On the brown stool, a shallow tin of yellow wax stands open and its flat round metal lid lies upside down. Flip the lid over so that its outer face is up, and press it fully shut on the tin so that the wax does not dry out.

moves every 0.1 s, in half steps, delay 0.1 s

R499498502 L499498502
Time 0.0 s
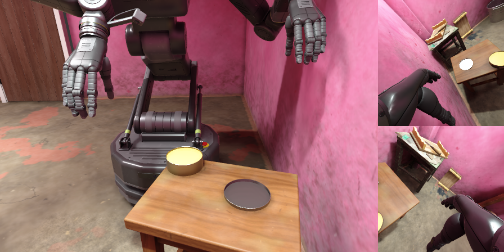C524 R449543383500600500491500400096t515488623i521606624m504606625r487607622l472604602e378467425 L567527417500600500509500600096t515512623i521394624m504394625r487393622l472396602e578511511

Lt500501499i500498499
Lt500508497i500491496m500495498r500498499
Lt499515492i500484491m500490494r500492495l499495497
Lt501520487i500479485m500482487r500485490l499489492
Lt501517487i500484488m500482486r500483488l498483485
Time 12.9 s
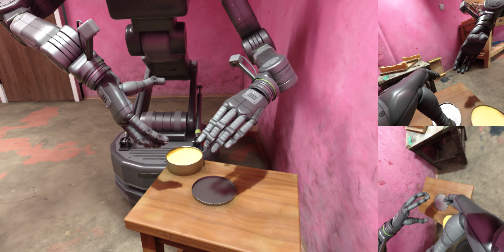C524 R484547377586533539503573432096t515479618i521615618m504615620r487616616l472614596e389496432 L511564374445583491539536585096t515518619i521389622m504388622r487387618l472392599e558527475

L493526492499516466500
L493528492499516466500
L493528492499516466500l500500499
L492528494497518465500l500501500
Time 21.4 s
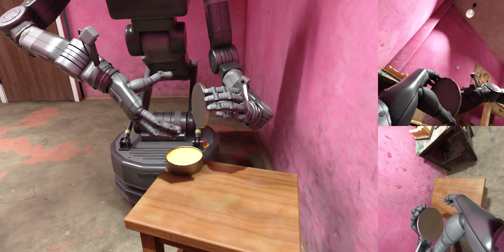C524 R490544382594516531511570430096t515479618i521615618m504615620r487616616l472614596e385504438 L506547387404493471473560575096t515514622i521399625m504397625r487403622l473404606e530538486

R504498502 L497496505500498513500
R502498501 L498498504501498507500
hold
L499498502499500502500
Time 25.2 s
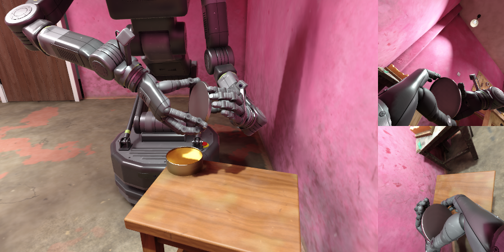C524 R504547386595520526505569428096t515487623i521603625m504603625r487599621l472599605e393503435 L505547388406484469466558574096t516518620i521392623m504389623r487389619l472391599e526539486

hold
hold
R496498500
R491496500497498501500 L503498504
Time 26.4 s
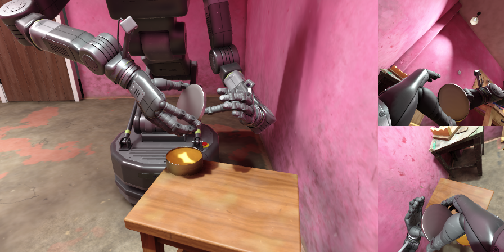C524 R498548387583541539515551415096t515487623i521603625m504603625r487599621l472599605e391499433 L512548389406488469468558575096t516517620i521392623m504389623r487389619l471391599e531538487

R491506509472474515500 L521506506504500493500
R493508510472474515500 L522508504504500493500
R495510511471474517500 L519510503504500493500
R496510513471474517500 L519510503503498490500
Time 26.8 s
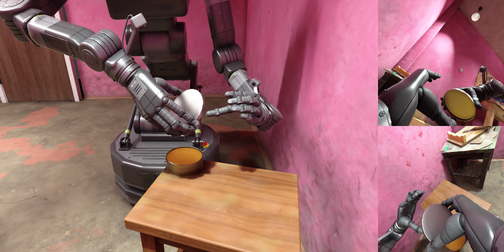C524 R496550388569557544526536411096t515487623i521603625m504603625r487599621l472599605e391497431 L516551390405493468470557576096t516517620i521392623m504389623r487389619l471391599e534538488

R495512515472474515500 L517510502503498490500
R496514513472474515500 L514510503504500493500
R497516514472474515500 L515510501504500493500
R498516517472474515500 L515510501504500491500
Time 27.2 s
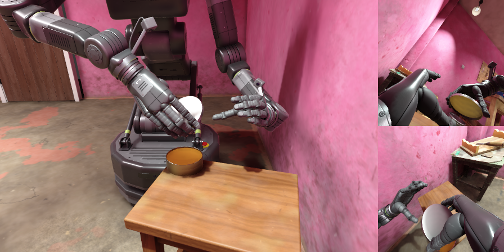C524 R495554390554573542540522411096t515487623i521603625m504603625r487599621l472599605e392495430 L520554390405499468473557578096t516517620i521392623m504389623r487389619l471391599e537537488

R498518517472474515500 L515510501503498490500
R499520515472474515500i499500500 L513510502504498493500
R500522518471474517500 L513512500504498493500
R501522516472474515500 L513512500504500491500
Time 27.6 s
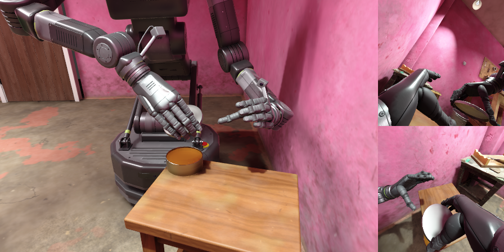C524 R494559393538585535554510416096t515487623i521604625m504603625r487600621l472599605e394493429 L523556390406505467475556579096t516517620i521392623m504389623r487389619l471391599e539537488

R501524516472474515500 L513510497503500490500
R499526515472474515500 L512510499502500492500
R501524516472474515500 L512510499504498493500
R501526516472474515500 L513510502504498491500
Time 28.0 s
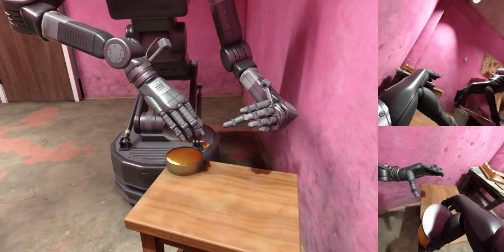C524 R494565396523595523568502426096t515488623i520604625m504604625r487600621l472599605e396492428 L526560390406511467479556580096t516517620i521392623m504389623r487389619l471391599e542536487

R502528514472474515500 L513508502504500491500
R502530514471474517500 L511508501502500492500
R503530513475476514500 L509506500504500493500
R502528510481482511500 L508504502503498495500
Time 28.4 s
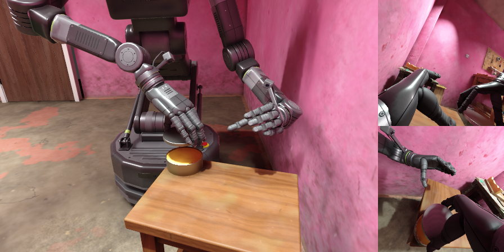C524 R494571397509599507580497440096t515488623i520604625m504604625r487600621l472599605e399493428 L528562389407518467481555581096t516517620i521392623m504389623r487389619l471391599e544535488

R499526506488490505500 L506500501502500496500
R500524504 L504500502502500496500
R499518502
R499508502
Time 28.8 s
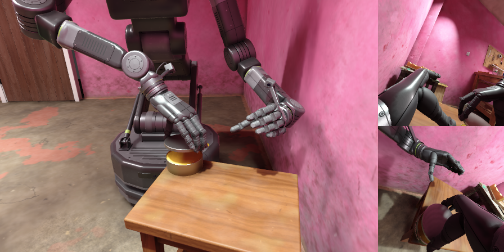C524 R494577398505600501584496446096t515488623i520604625m504604625r487600621l472599605e402496429 L530563390408521467483554582096t516517620i521392623m504389623r487389619l471391599e545535488

Li500496498
hold
Rt499507502i501499501m501496501
R497500501
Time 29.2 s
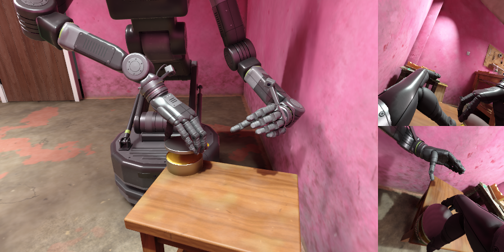C524 R494577398505600501584496446096t515488623i520605625m504604625r487600621l472599605e402496429 L530563390408521467483554582096t516517620i521392623m504389623r487389619l471391599e545535488

R497508501504500497500
R497518501507500495500t500507502i500497501m500496501r500498501
R497522501508500493500
R498522499507500495500
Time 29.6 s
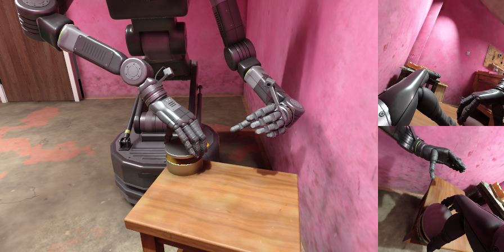C524 R494580398507600504584496446096t515488623i522605624m505604625r487600621l472599605e403497430 L530563390408521467483554582096t516517620i521392623m504389623r487389619l471391599e545535488

R498518499
R500512500
R499508502
R499506502
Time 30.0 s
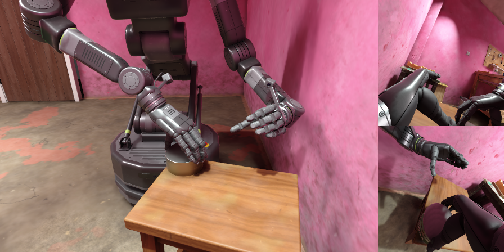C524 R494584398509599506584496446096t515488623i522605624m504604626r487599622l472599605e404498430 L530563390408521467483554582096t516517620i521392623m504389623r487389619l471391599e545535488

R497506501
R498506504
hold
hold
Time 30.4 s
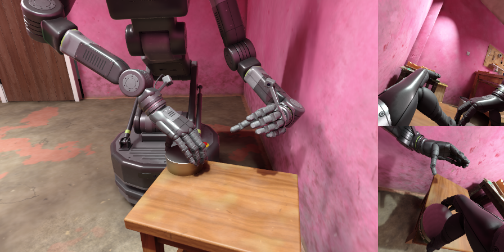C524 R494585398509599506584496446096t515488623i521605625m504604626r487599622l472599605e405498430 L530563390408521467483554582096t516517620i521392623m504389623r487389619l471391599e545535488

hold
R497500501
R497498501
Rt500507502i499498501r501500500
R496498503
R496502503
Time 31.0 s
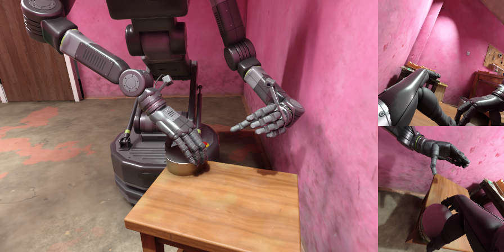C524 R494585398509599507584496446096t515488623i521605625m504604626r488600622l472599605e405498430 L530563390408521467483554582096t516517620i521392623m504389623r487389619l471391599e545535488

R496504503
R499502502
hold
hold
Rt500504501i500499500m500498500
